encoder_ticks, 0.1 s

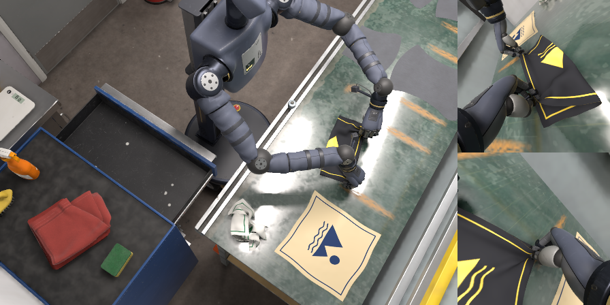R joints 58 15 -65 65 41 -69 37, 645 -69 21, -21 -3 -98, 97 16 -21, 0, tips 12 53 122, 23 52 126, 3 54 128, -12 47 122, -28 49 109. L joints 55 35 -65 73 88 -56 -52, 602 149 24, 7 2 -100, -28 96 0, 0, tips 14 -56 117, 25 -59 126, 3 -57 126, -12 -52 121, -27 -54 109. Torso joints 710. Base. Camera 573 -770 1581, -23 31 -92, 82 57 -2
2708,2221,1308,2788,2519,1262,2465,0,12,53,122,23,52,126,3,54,128,-12,47,122,-28,49,109,2674,2448,1311,2874,3048,1413,1460,0,14,-56,117,25,-59,126,3,-57,126,-12,-52,121,-27,-54,109,710,0,0,2048

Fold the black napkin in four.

2708,2222,1307,2790,2516,1262,2467,0,17,68,114,20,37,119,5,43,122,-12,50,122,-28,52,109,2675,2446,1312,2866,3054,1407,1452,0,15,-38,123,21,-56,125,4,-58,125,-12,-59,121,-28,-61,109,710,0,0,2048
